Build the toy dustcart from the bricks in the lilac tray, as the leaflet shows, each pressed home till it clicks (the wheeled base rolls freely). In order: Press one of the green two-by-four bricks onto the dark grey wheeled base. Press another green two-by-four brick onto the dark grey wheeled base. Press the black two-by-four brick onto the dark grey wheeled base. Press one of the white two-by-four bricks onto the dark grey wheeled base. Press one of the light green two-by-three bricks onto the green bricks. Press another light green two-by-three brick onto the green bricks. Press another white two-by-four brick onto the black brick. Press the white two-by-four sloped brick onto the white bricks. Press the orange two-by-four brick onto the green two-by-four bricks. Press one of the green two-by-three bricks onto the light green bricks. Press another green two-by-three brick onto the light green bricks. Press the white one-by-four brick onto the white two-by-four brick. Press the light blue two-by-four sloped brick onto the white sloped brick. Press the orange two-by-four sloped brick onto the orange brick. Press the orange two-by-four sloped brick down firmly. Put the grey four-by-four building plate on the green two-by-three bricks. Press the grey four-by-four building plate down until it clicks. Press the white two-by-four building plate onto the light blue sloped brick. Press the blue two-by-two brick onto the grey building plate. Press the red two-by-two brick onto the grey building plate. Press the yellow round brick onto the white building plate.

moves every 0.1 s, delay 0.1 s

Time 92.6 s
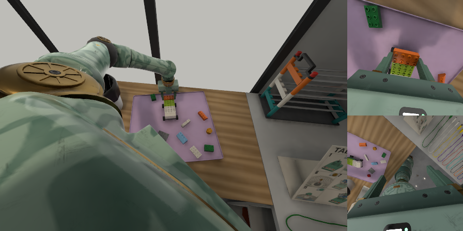C556 R585542269500600499569500427110e609497201 L490653384499600500599501511063e441558350 E547556

hold
L500500500
L500501500
hold
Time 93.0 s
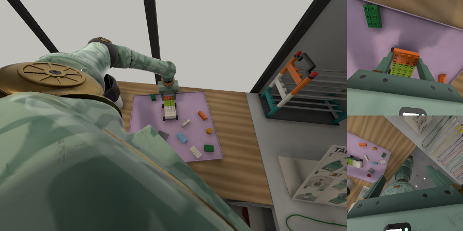C556 R585542269500600499569500427110e609497201 L490653384499600500599501511063e441558350 E547556

hold
hold
L500503500
L500505500
